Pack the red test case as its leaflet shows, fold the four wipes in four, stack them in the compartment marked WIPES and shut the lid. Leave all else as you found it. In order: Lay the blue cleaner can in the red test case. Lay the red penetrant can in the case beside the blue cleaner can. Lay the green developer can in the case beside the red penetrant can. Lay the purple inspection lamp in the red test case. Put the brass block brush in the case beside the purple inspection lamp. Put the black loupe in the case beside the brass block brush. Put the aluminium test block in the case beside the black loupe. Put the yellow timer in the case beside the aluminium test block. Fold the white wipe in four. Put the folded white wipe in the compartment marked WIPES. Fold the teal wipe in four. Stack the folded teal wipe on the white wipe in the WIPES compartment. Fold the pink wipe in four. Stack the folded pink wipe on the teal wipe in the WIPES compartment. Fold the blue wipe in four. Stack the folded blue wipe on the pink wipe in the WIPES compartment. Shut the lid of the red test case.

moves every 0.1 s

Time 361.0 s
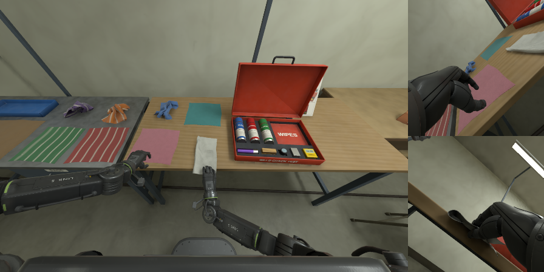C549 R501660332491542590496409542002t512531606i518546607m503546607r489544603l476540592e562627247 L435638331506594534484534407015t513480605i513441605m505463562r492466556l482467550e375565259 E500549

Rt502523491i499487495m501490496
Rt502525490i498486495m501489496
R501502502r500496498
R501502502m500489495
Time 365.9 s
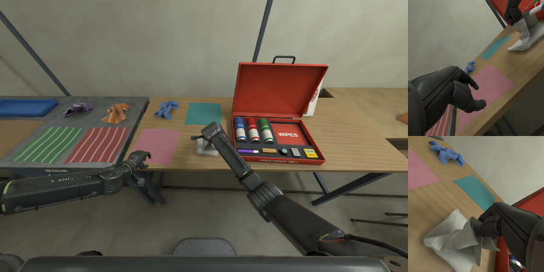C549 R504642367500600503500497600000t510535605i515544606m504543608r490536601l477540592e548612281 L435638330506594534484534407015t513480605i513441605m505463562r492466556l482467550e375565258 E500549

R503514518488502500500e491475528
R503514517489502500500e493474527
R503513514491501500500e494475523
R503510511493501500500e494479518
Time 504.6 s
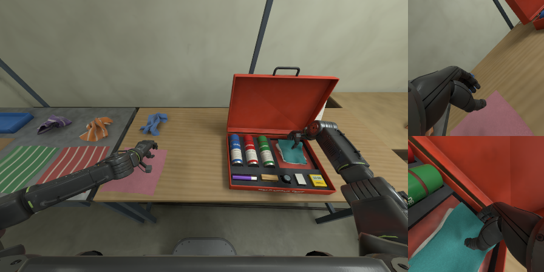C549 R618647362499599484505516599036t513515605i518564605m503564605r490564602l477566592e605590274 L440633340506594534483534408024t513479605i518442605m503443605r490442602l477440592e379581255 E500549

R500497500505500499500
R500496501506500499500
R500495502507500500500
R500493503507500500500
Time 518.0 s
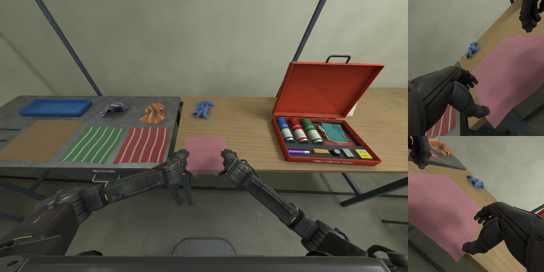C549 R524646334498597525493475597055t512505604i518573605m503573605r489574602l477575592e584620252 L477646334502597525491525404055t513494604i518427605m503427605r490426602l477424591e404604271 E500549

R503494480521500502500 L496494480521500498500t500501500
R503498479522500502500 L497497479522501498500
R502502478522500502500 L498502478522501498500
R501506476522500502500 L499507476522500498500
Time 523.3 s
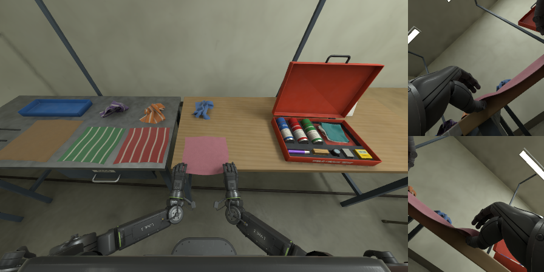C549 R525654330493542590497409542024t513520604i518557605m504556605r490556602l477575591e579624235 L476654330509542590496591458025t513481605i518444605m503444605r490444603l476444592e414621247 E500549

R501504497t500504500i500496500m500495500r500494500 L500503497t500495500i500505500m500505500r500506500l500505500
R500504498t500504500i500496500m500495500r500494500 L500503497t500495500i500505500m500505500r500506500l500505500
R500503498t500504500i500496500m500495500r500494500 L500503497t500495500i500505500m500505500r500506500l501505500
R500503498t500504500i500496500m500495500r500494500 L499503498t500495500i500505500m500505500r500506500l501505500
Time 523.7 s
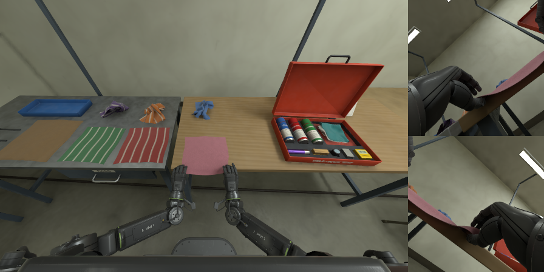C549 R525656329493542590497409542014t513524604i518552605m504550605r490548603l477575591e579624235 L476655329509542590496591458012t513475605i518450605m503450605r490451603l477450592e414621247 E500549

R500503497t500504500i500496500m500495500r500494500 L499503498t500495500i500505500m500505500r500506499l500505500
R500503497t500504500i500495500m500495500r500494500 L500503498t500495500i500505500m500505500r500506499l500505500
R500503497t500504500i500495500m500495500r500494499 L500503497t500495500i500506500m500506500r500506500l500505500
R500503497t500504500i500495500m500495500r500495499 L500503497t500494500i500506500m500506500r500505500l500505500
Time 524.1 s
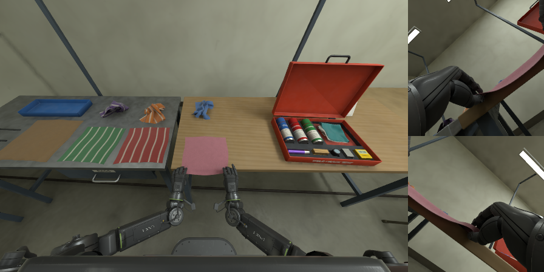C549 R525657329493542590497409542003t513529605i518546605m504544606r489541602l477575591e579624235 L476656329509542590496591458000t513469605i518456606m503457606r489459602l477456592e415621246 E500549

R500503498t500504500i500495500m500495500 L500503497t500494500i500506499m500506500r500504500l500505500
Rt500505500i500495500m500495500r500498500 Lt500494499i500505498
Rt500506499i500494498 Lt500492499
R500500499t500508499 Lt500493498m500503498
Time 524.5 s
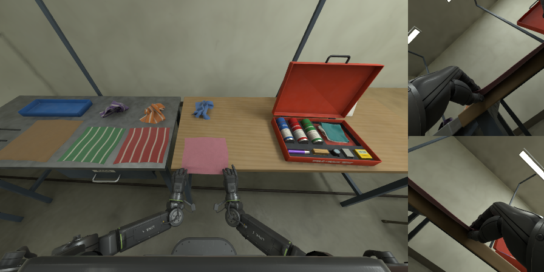C549 R525657328493542590497409542000t513529606i518540605m503541607r489538602l477575591e578624235 L476657328509542590496591458000t513469606i518460605m503460607r489462602l476460592e415621246 E500549

Rt500508498m500496498l500499500 Lt501488496i499505498m501504497
Rt501514496i499495498m500494497l500498501 Lt501483494i499507497m501506497
Rt501517494i499493497m501493496
hold
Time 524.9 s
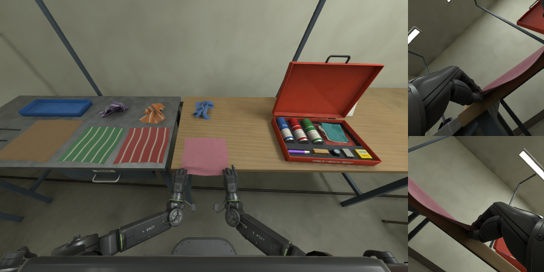C549 R525657328493542590497409542000t512530606i518539604m503542607r490538602l477574592e578624235 L476657328509542590496591458000t513468606i519461604m503460606r490462602l477461592e415621246 E500549

Rl500501500
hold
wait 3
R500498499 L500498499
R500496499 L500496499
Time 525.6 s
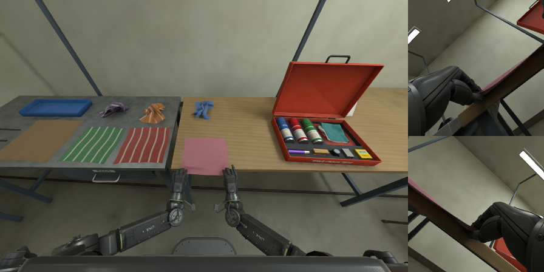C549 R525657328493542590497409542000t512530605i518538604m504542607r490538602l477575592e578624235 L476657328509542590496591458000t513468606i519461604m503460606r490462602l477461592e415621246 E500549

R500492500 L500492500499500500500
R500489501498500500500 L500488501498500500500
R500485503495500500500e504499491 L500484503495500500500
R500482505492500499500e503498488 L500482506492500501500
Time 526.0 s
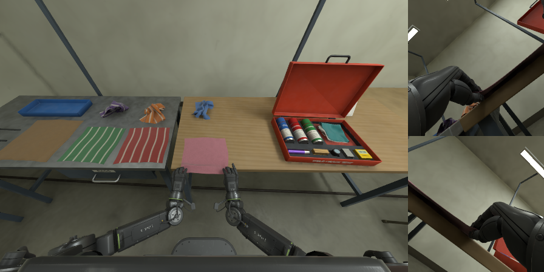C549 R525655329493543590497410543000t511531605i518538604m504541607r490538602l477575592e580624234 L476655329509544590496590457000t513468606i519461604m503460606r490462602l477461592e413620246 E500549

R501479508488500499500e502499487 L500479508488500501500
R501477510486500499500 L500477510485500502500
R500476511484500499500 L500476512484500502500
R500475512484500499500 L500475514483500502500
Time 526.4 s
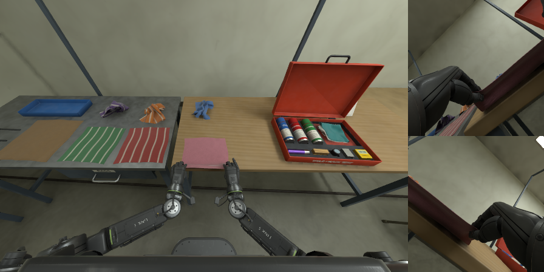C549 R526648332494558581496418558000t511531605i518538604m504541607r490538602l477575592e579624230 L476648332507558581494582442000t513468606i519461604m503460606r490462602l477461592e409618246 E500549

R500475514483500499500 L501476515483500501500
R500477516483499499500 L501478516483500501500
R500480519482499499500 L501480519483500501500e495490525
R499483521482499498500 L501482521482501502500e496489530
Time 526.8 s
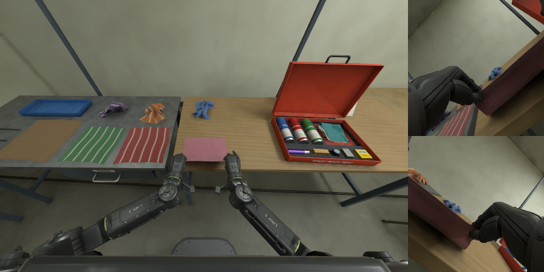C549 R526641337495572569495431572000t511531605i518538604m504541607r490538602l477575592e580624233 L476641337506573569494569428000t513468606i519461604m503460606r490462602l477461592e407616250 E500549

R499484522482499498500 L501484523482501502500e498488533
R499485522482499498500 L501485522482501502500e501488533
R500485521481499499500 L500485522482500502500e503487534
R500485522481500499500 L501485522482500501500e505486535
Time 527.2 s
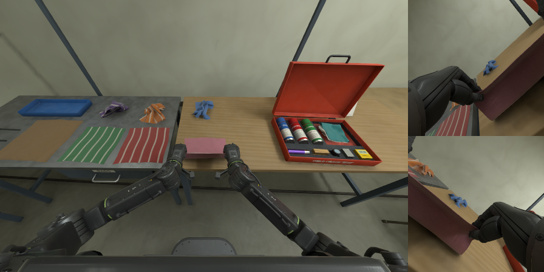C549 R525637343496583555494445583000t511531605i518538604m504541607r490538602l477575592e582621248 L476637343505584555492555417000t513468606i519461605m503460606r490462602l477461592e407612261 E500549

R500487522482500499500 L501487523482500501500e506485535
R499490522483499498500 L500490524483500501500
R500496522483499499500 L500495524483500502500
R500501523483500499500 L500501523483500502500
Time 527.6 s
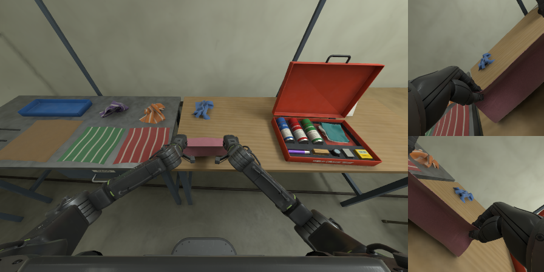C549 R525634351497594535493465593000t511531605i518538604m504541607r490538602l477575592e581618261 L476634352503594535491535407000t513467605i519460605m503460607r490462602l477461592e410608272 E500549

R500505523483500499500 L501505523483500502500
R500508523483500499500 L501508523484500501500
R500510523484500499500 L500510523484500501500
R500511523484500499500 L500511523484500501500
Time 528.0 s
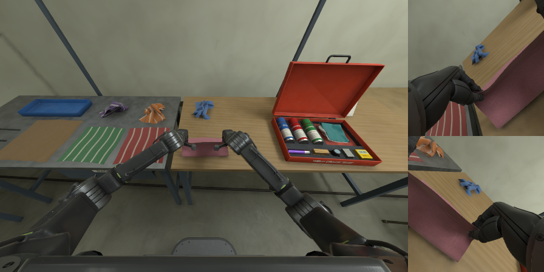C549 R525637358498599516492484598000t511532605i518539604m504541607r490538602l477575592e577614272 L476637359501599516491516402000t513467605i519460605m503460607r490462602l477461592e415604280 E500549

R500512523485500499500 L500512522485500501500
R500514521485500499500 L500513521486500502500i498507497
R500516519487500499500 L501515519487500501500
R501517517488500499500 L501517518488500501500
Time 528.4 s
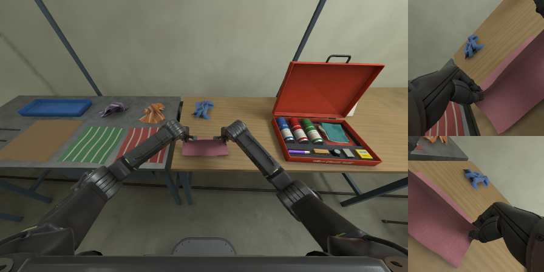C549 R525642365500600499492501600000t511532605i518539604m504541607r490538602l477575592e571610281 L476641366500600499490499400000t513467605i519460605m503460607r490462602l477461592e422601287 E500549

R500518516489500499500 L500518516489500501500
R500518515490500499500 L500519515490500501500
R500519514491500499500e485483521 L500519515491500501500
R500518513492500499500e487481521 L500518514492500501500
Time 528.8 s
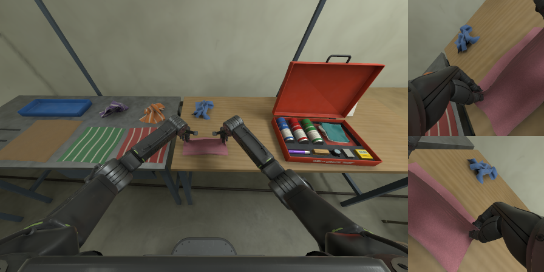C549 R525647369501599487492513599000t511532605i518539604m504541607r490538602l477575592e565605287 L476647370499599488490488401000t513467605i519460605m503460607r490462602l477461592e429598292 E500549

R501515512494500499500e488482519 L500515511493500501500
R501511509495500499500 L500512508495500501500
R501506505 L500507505
R500503501499500500500
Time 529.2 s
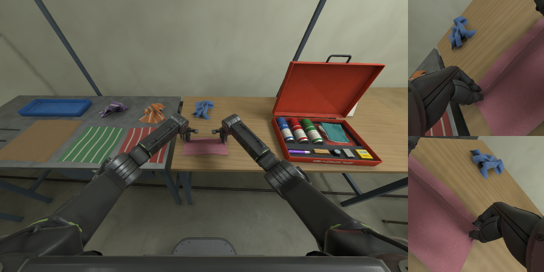C549 R526653373502598479492521598000t511532605i518539604m504541607r490538602l477575592e561600292 L476653374498598479490479403000t513467605i519460605m503460607r490462602l477461592e436596295 E500549

L500500500
hold
R500499499
hold
Rt503511496i499497498m500496497r500502501l500499500 Lt501488496i498505498m501503498r500498500l500498500
Rt502501499i500507501m499505499r499507501l500496501 Lt500498498i500493501m500494499r499490501l498490501
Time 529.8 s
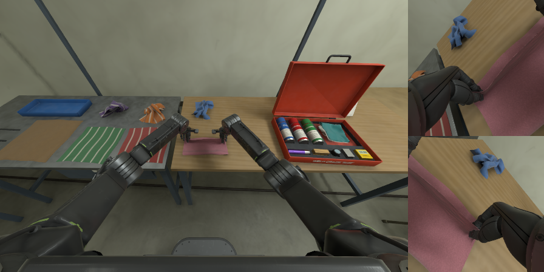C549 R525653373501598479492521598000t511532605i518539604m504542607r490538602l477574592e561600292 L476653375498598480491479403000t513467605i518460605m503460607r490461602l477460592e436596296 E500549

Rt502490500i500517502m499515499r499520501l501490501 Lt500511499i500485501m500487499r499482501l499481501
Rt502486500i500520502m500518500r500520500l501492500 Lt500515499i500481500m500484499r500483500l500482500
Rt501487500i499517500m500513500r500516500l501491499 Lt500515500i499484499m500487499
Rt500493500i499509499m500507500r500507499l500499499 Lt500508500i499491499m500491500r501493499l501494499
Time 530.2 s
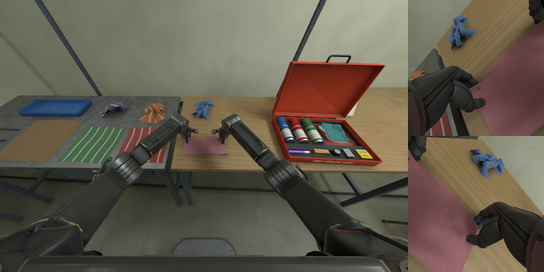C549 R525653373501598479492521598025t513520605i518557606m503558606r489558603l477563593e561600292 L476653375498598480491479403024t512479604i518442605m503444605r489443602l476441592e436596296 E500549

Rt500498500r500503499l500500499 Ll501496499
Lm500498500
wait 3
L500498499
R500498499501500500500 L500498499501500500500t500499500
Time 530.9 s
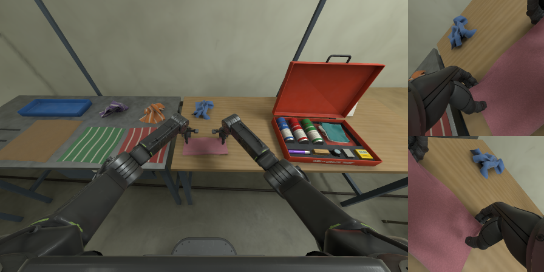C549 R525653373501598479492521598030t513518605i517561606m503561606r489561602l477563592e561600292 L476653375498598480491479403031t512483604i517439605m503439605r490439602l477437591e436596296 E500549

R500497499503500500500 L500497499502500500500
R500497500504500500500 L500497500504500500500
R500497501506500501500 L500496501506500499500
R500496503507500501500 L501496502507500499500
